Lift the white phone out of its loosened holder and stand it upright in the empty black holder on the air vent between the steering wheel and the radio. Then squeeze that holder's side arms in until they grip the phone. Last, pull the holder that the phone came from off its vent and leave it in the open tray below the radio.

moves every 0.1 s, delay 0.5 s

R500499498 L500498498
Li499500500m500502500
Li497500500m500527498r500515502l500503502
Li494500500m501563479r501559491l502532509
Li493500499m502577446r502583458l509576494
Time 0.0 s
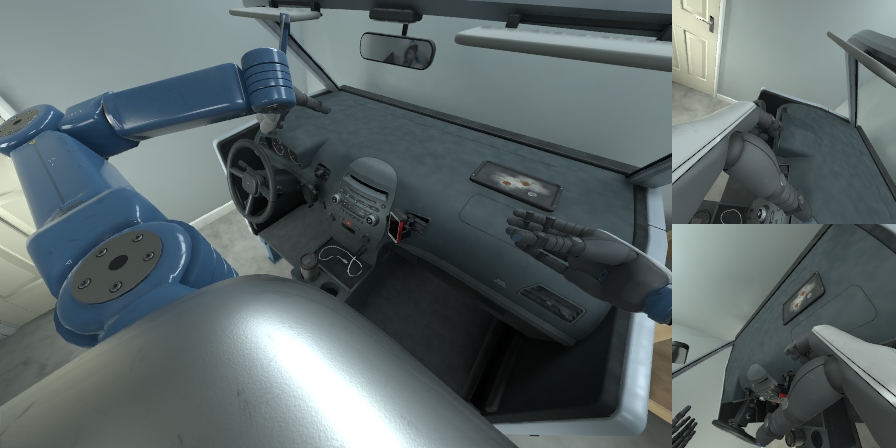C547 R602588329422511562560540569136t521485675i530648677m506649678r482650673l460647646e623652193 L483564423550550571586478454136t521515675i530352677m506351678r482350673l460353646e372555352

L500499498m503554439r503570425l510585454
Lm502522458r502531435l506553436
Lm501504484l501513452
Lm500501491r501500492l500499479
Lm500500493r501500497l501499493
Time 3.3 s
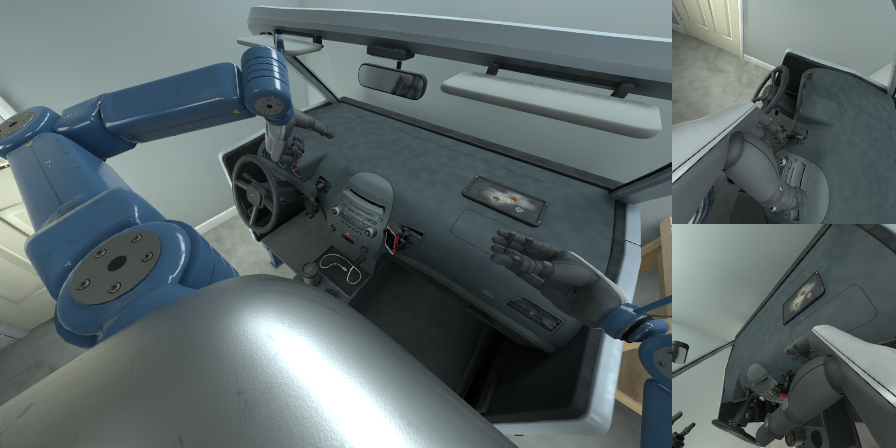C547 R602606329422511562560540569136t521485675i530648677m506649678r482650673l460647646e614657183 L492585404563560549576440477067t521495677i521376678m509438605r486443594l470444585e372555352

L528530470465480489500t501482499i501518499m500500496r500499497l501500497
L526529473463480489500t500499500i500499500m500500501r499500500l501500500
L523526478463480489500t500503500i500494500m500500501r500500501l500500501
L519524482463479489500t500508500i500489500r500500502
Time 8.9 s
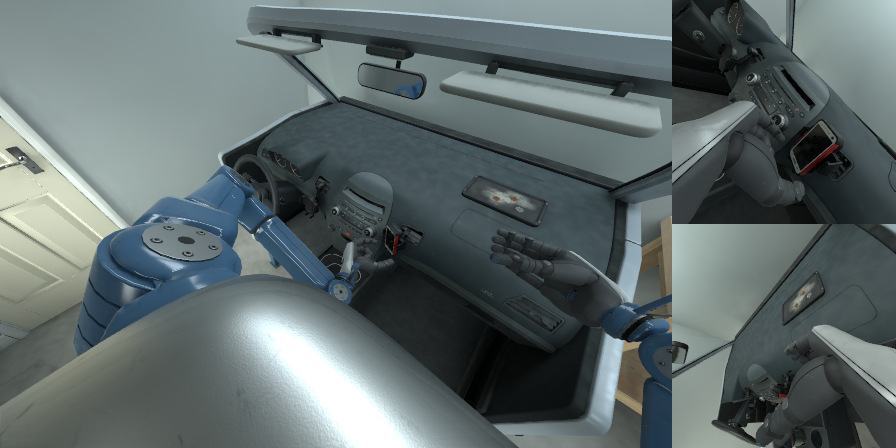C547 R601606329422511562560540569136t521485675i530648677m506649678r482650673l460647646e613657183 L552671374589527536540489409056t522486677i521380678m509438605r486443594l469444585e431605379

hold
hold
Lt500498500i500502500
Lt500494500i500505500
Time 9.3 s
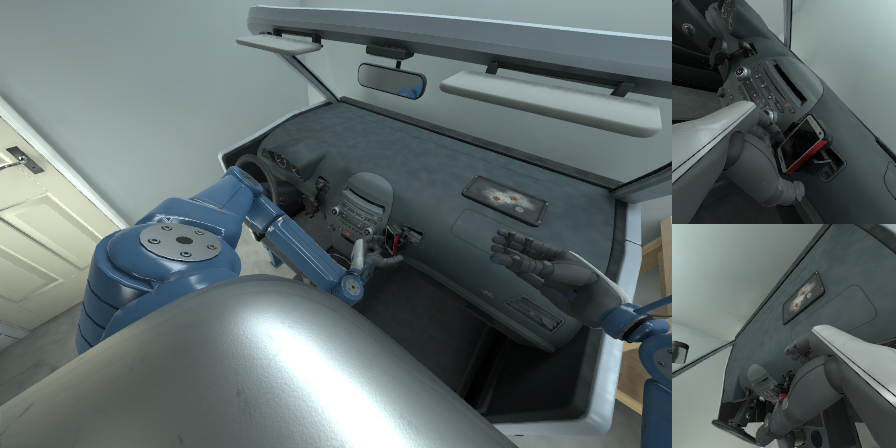C547 R601606329422511562560540569136t521485675i530648677m506649678r482650673l460647646e613657183 L558671377589527536540489409056t522486676i521380678m509438605r486443594l469444585e434605380

hold
Lt500495500i500505500
Lt500496500i500505500
Li499500500
Lt500496500i500499500
Lt499496500
Lt499496500
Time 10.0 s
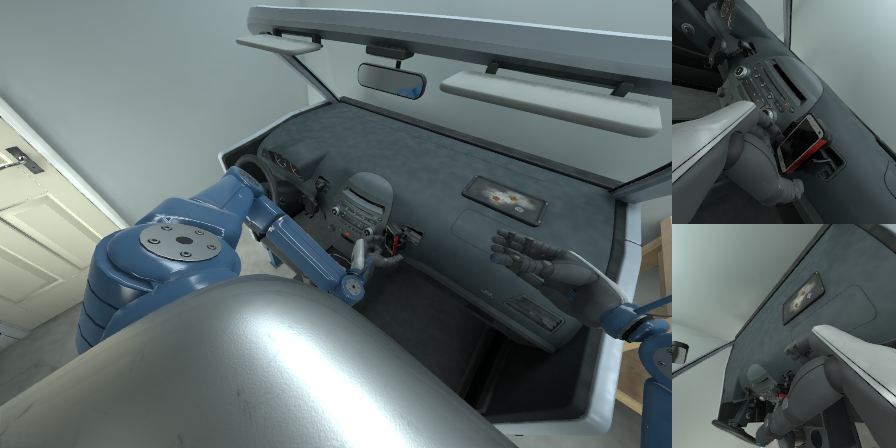C547 R601606329422511562560540569136t521485675i530648677m506649678r482650673l460647646e613657183 L558671377589527536540489409049t522481677i521384678m509438605r486443594l469444585e434605380

Lt500496500
Lt500496500
Lt500496500
Lt500497500
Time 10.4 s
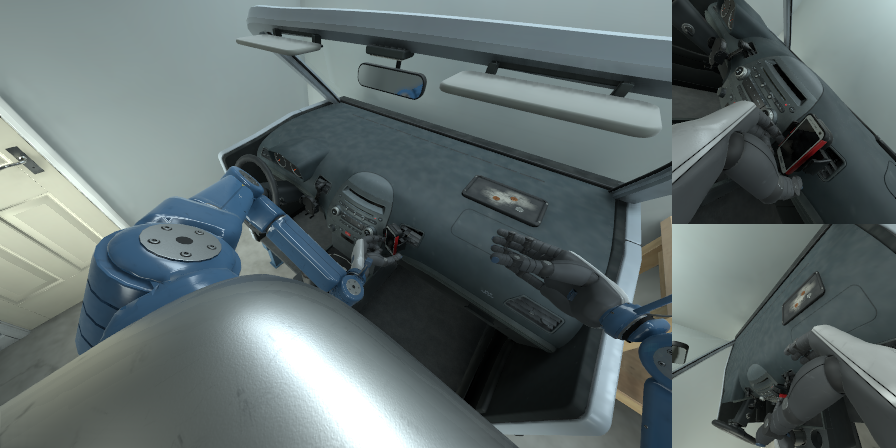C547 R601606329422511562560540569136t521485675i530648677m506649678r482650673l460647646e613657183 L558671377589527536540489409043t522476677i521385678m509438605r486443594l469444585e434605380

Lt500497500
Lt500497500
Lt500496500
Lt500501500
Lt501491498i501512499m500500498r500500498l501500498
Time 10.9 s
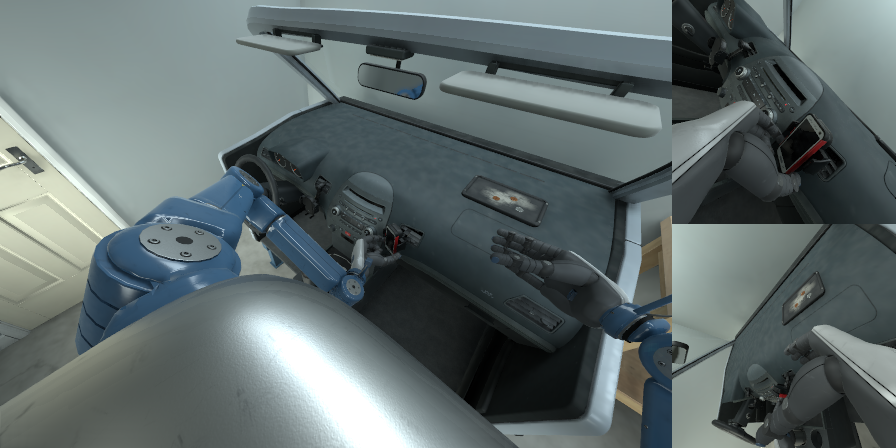C547 R601606329422511562560540569136t521485675i530648677m506649678r482650673l460647646e613657183 L558671377589527536540489409038t521471677i521385678m509438605r486443594l469444585e434605380

Lt502479495i502524497m500500495r500500496l501500496
Lt503470492i503532494r500500496
Lm500500495r500500496l501499496
Lt502470492i503531494m500500496r500500496l501499496
L498498498m500500496r500500496
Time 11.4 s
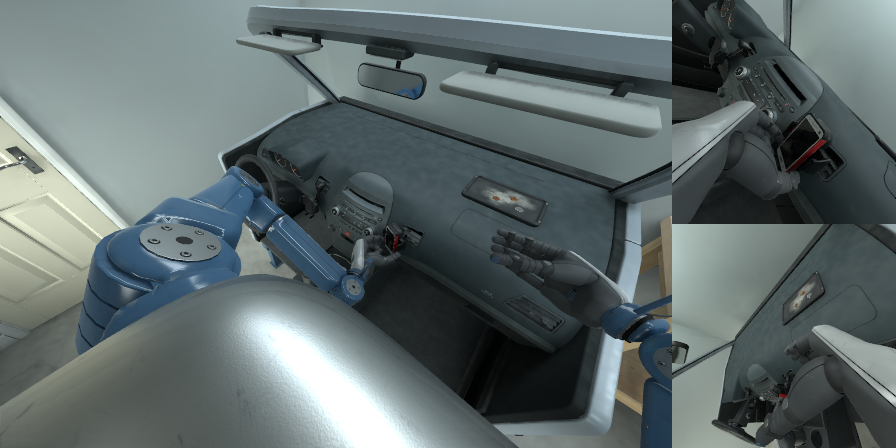C547 R601606329422511562560540569136t521485675i530648677m506649678r482650673l460647646e613657183 L558671377589527536540489409035t521468676i521386678m509438605r486443593l470444585e434605380

L491496496m500500496r500499496l500499497
L481494492m500500496r500499496l500499497
L466495488501499501500m501500496r499499496l500499497e479493497
L456498488501497501500m501500496r499499496l500499497e475493495
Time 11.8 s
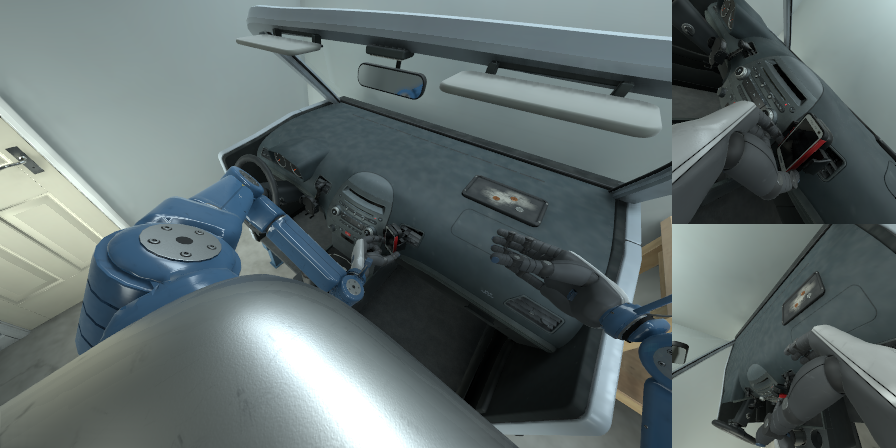C547 R601606329422511562560540569136t521485675i530648677m506649678r482650673l460647646e613657183 L558671377589527536540489409032t521467676i521388678m509438598r486443588l470443579e434605380

L451503497501492501500e477497493
L450508508501486501500t504470492m500499497r500498498l500499498e482501492
L452511517501482501500e488503494
L453512521501481502500e490505493
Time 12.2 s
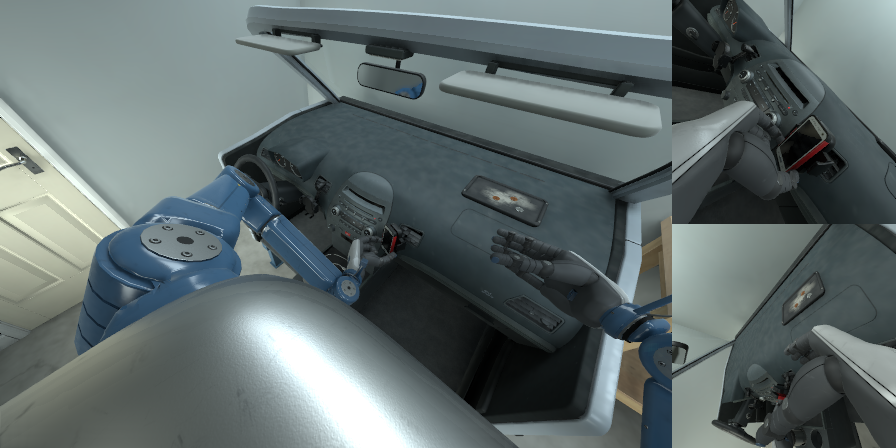C547 R601605329422511562560540569136t521485675i530648677m506649678r482650673l460647646e613657183 L550669374589528536541489409032t520467676i521388678m509438593r486442583l470442575e429603379

L454512523501480503500m500499500r499498499e484510488
L455511524501480503500e478514482
L455510527501480503500e475515479
L456509529501481503500e476513479
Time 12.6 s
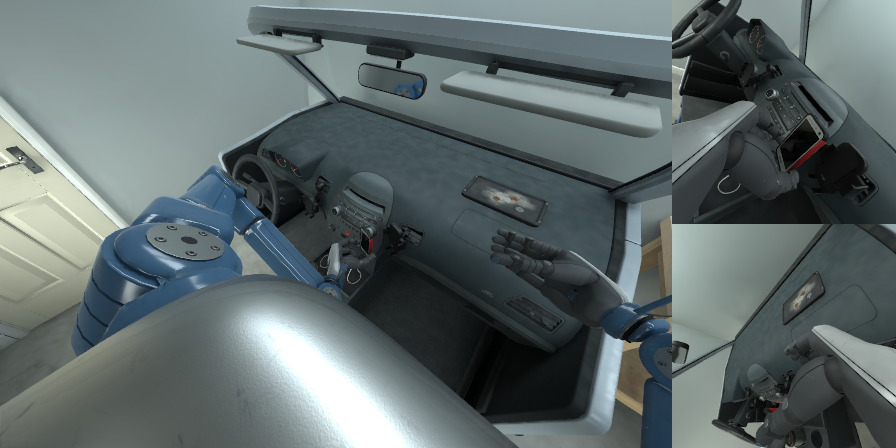C547 R602606329422511562560540569136t521485675i530648677m506649678r482650673l460647646e614657183 L530673378581529551555491417033t521467676i521388678m510437589r486441580l469441573e421603376

L458508532501482502500e478511480
L461507535501483502500e480509481
L463506537501484502500e482509482
L464504539501484502500e485510482
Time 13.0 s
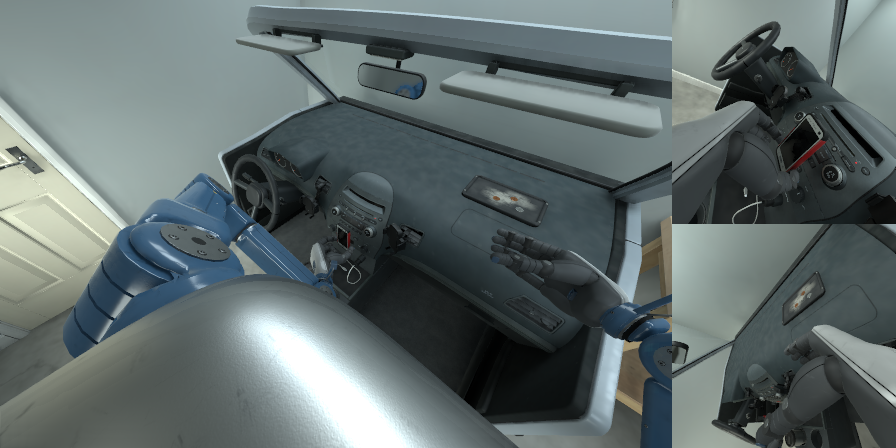C547 R601605329422511562560540569136t521485675i530648677m506649678r482650673l460647646e614657183 L511678389564532570575494435033t521467676i521388678m509436589r485439579l469441572e411607370

L465504539501485502500e486511482
L466503538500486502500e488512482
L469502534500490502500e488509483
L473501530500494501500e488505485
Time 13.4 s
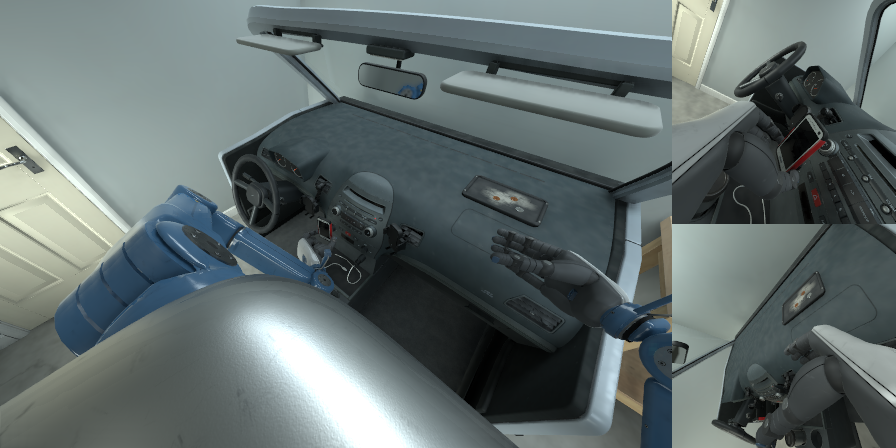C547 R602605329422511562560540569136t521485675i530648677m506649678r482650673l460647646e614657183 L493682405544533583589497454033t521467676i521388678m509436589r485439579l469441572e402610362

L479500524e489503488
L484500518e491503490
L491499510e496503494
hold
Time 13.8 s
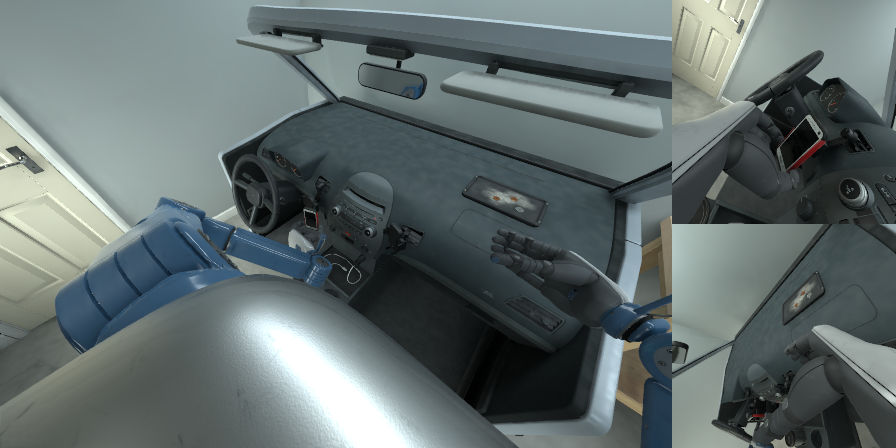C547 R602605329422511562560540569136t521485675i530648677m506649678r482650673l460647646e614657183 L479684421528534590596499470033t521467676i521388678m509436589r485439579l469441572e396613355

hold
hold
hold
L501499508501500500500e503508496
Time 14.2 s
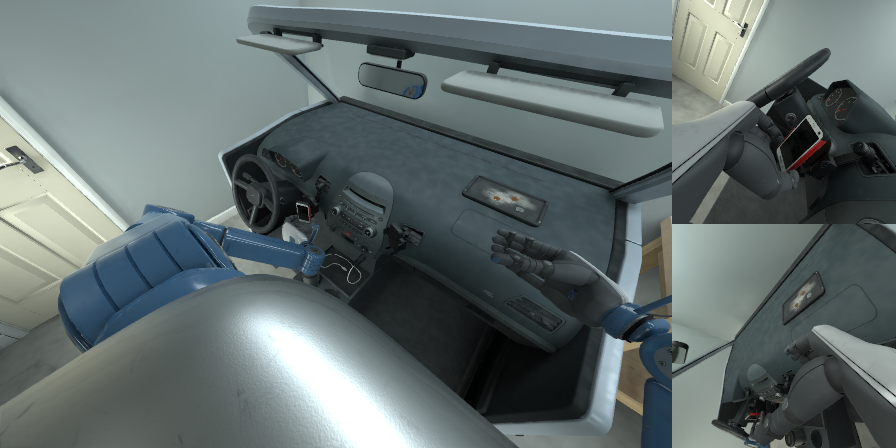C547 R602605329422511562560540569136t521485675i530648677m506649678r482650673l460647646e614657183 L472685430526534590596500472033t521467676i521388678m509436589r485439579l469441572e392613351

L502500517501500499500e503512493
L503501520501503499500e502507496
L503499516501506499500
L501498511501509500500
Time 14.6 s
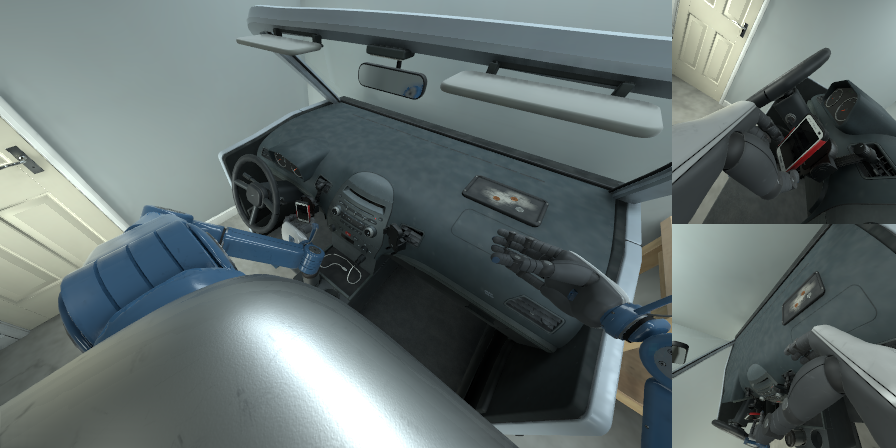C547 R602605329422511562560540569136t521485675i530648677m506649678r482650673l460647646e614657183 L471685430526534590596500473033t521467676i521388678m509436589r485439579l469441572e392613351

L500497506500510500500
L499498503500511500500
L499498502500512500500
L499498502500512500500
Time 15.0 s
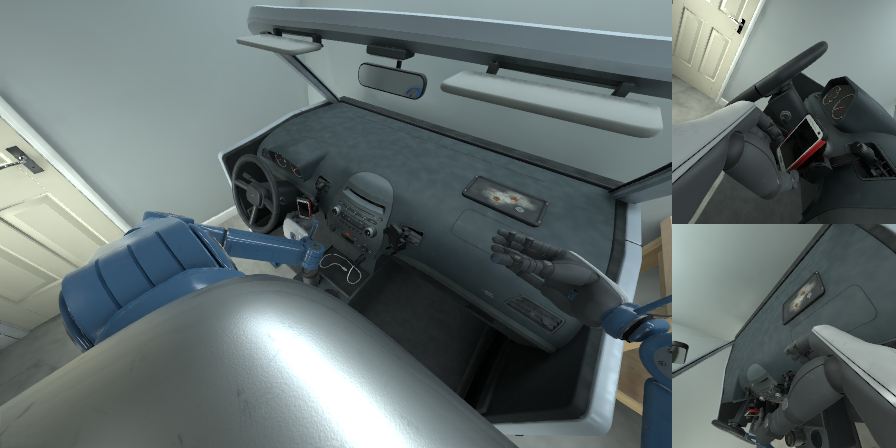C547 R602606329422511562560540569136t521485675i530648677m506649678r482650673l460647646e614657183 L473686437530532590595499469033t521467676i521388678m509436589r485439579l469441572e392615349

L498497503500512500500
L498498502500512501500
L498498502500512501500
L499498502500510500500
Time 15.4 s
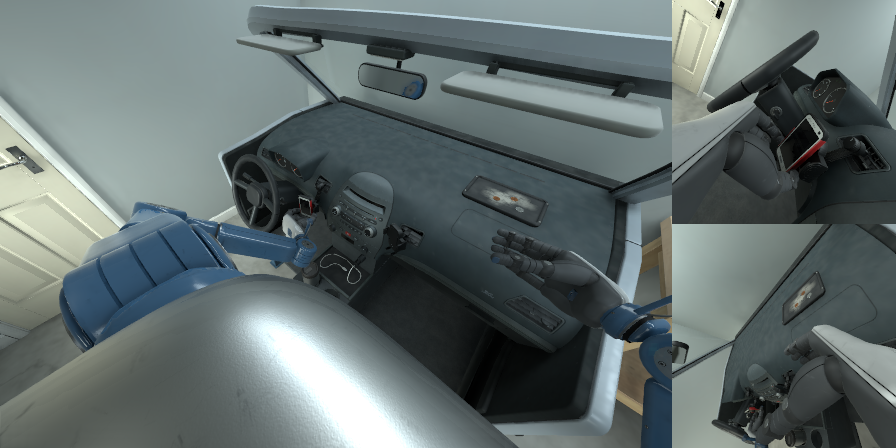C547 R602605329422511562560540569136t521485675i530648677m506649678r482650673l460647646e614657183 L474686439543532585589499455033t521467676i521388678m509436589r485439579l469441572e388608351

L499498501500508500500
hold
hold
hold
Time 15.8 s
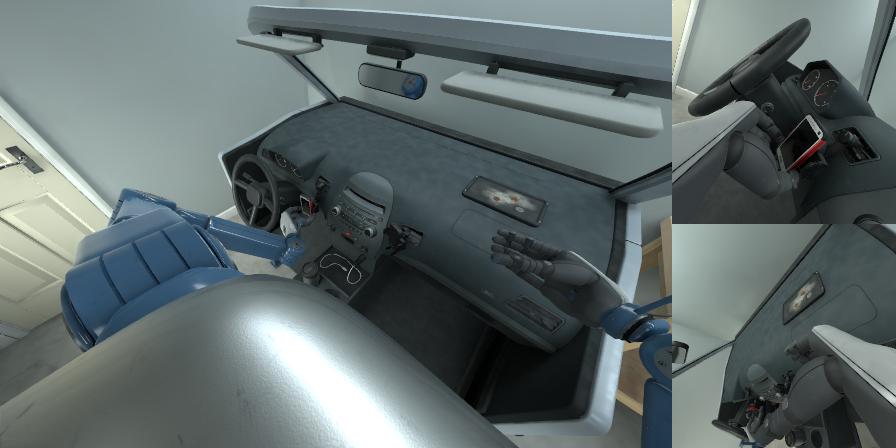C547 R602606329422511562560540569136t521485675i530648677m506649678r482650673l460647646e614657183 L474685441556532576581500441033t521467676i521388678m509436589r485439579l469441572e384599352

hold
hold
L500497499
hold
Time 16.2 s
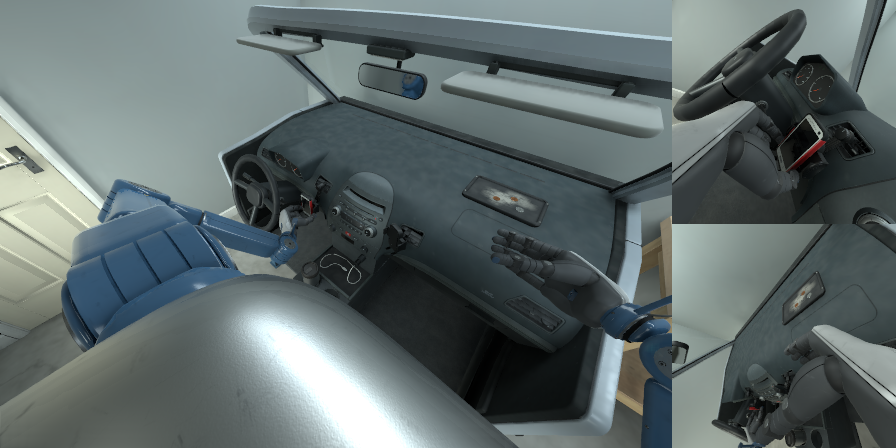C547 R602605329422511562560540569136t521485675i530648677m506649678r482650673l460647646e614657183 L474686441562532572576499435033t521467676i521388678m509436589r485439579l469441572e383596353

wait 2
L501498499
L502498500
L502498501
L502498502
L503498502
L500498498
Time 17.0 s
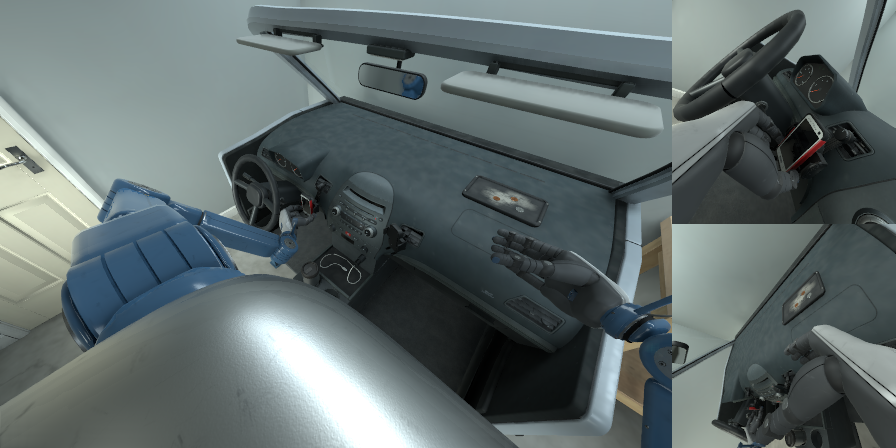C547 R602605329422511562560540569136t521485675i530648677m506649678r482650673l460647646e614657183 L474685441562532572576499435033t521467676i521388678m509436589r485439579l469441572e383596353

hold
hold
L500498499
hold
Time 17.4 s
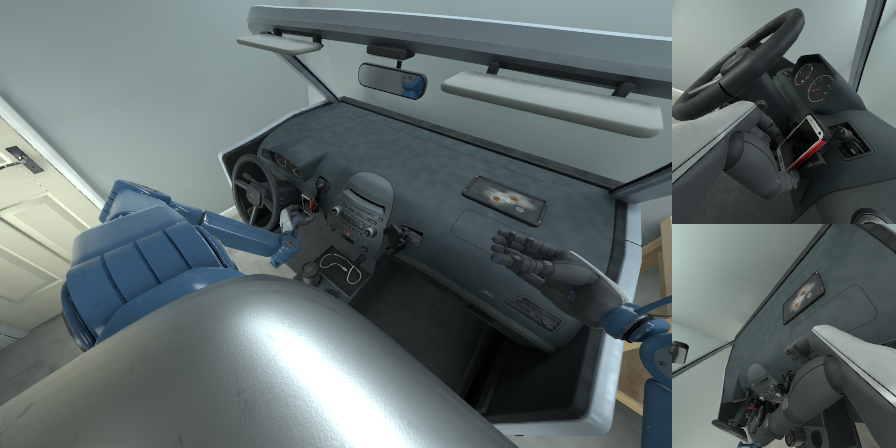C547 R602605329422511562560540569136t521485675i530648677m506649678r482650673l460647646e614657183 L475685442562532572576499435033t521467676i521389678m509436589r485439579l469441572e383596353

L500498499
L500499499
L500501499
L500503499
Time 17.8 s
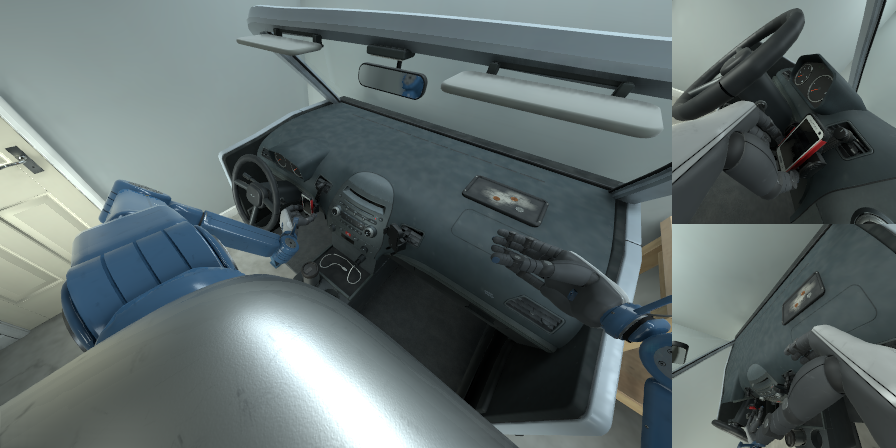C547 R602606329422511562560540569136t521485675i530648677m506649678r482650673l460647646e614657183 L475685442562532572576499435033t521467676i521388678m509436589r485439579l469441572e383596353

L500504499
L500504499
L501504498
L500497498
L500497499
